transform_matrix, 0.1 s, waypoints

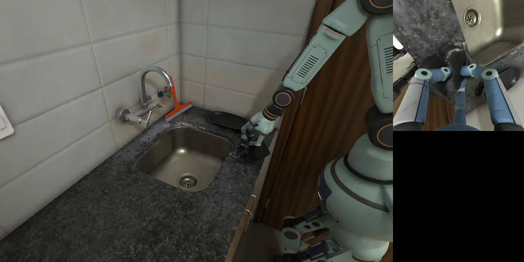R 380 -61 927, 35 -7 -93, 44 -87 23, 11, tips 0 -15 143, 11 4 142, -8 11 144. Camera 370 712 1480, 25 -78 -57, -95 -32 2
matrix: 0.827 0.440 0.350 0.380 0.491 -0.869 -0.066 -0.061 0.275 0.227 -0.934 0.927; gripper: 0.011; thumb: 0.000 -0.015 0.143; index: 0.011 0.004 0.142; middle: -0.008 0.011 0.144

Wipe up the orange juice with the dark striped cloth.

matrix: 0.847 0.413 0.333 0.368 0.463 -0.883 -0.082 -0.091 0.260 0.223 -0.939 0.885; gripper: 0.016; thumb: 0.000 0.010 0.128; index: -0.016 -0.009 0.121; middle: 0.018 -0.011 0.118
